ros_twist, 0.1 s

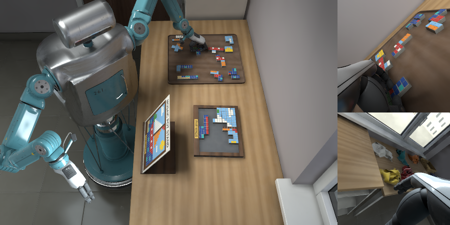R 474 -329 230, 0 0 -100, 100 0 0, 96, tips 15 -12 123, 21 106 124, 4 106 125. L 83 642 9, 0 0 -100, -61 -79 0, 9, tips 18 -30 106, 18 -63 108, 6 -44 70. Base. Camera 1015 -354 1299, -45 36 -82, 65 76 -2

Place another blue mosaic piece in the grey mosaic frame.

right_twist: {linear: {x: 0.000, y: 0.000, z: 0.000}, angular: {x: 0.00, y: 0.00, z: 0.00}}
right_gripper: {position: 0.096}
right_thumb: {thumb_x: 0.000, thumb_y: 0.000, thumb_z: 0.000}
right_index: {index_x: 0.000, index_y: 0.000, index_z: 0.000}
right_middle: {middle_x: 0.000, middle_y: 0.000, middle_z: 0.000}
left_twist: {linear: {x: -0.001, y: 0.000, z: 0.120}, angular: {x: 0.00, y: 0.00, z: 0.00}}
left_gripper: {position: 0.000}
left_thumb: {thumb_x: 0.000, thumb_y: 0.000, thumb_z: 0.000}
left_index: {index_x: 0.000, index_y: 0.000, index_z: 0.000}
left_middle: {middle_x: 0.000, middle_y: 0.000, middle_z: -0.014}
cmd_vel: {linear: {x: 0.000, y: 0.000}, angular: {z: 0.00}}
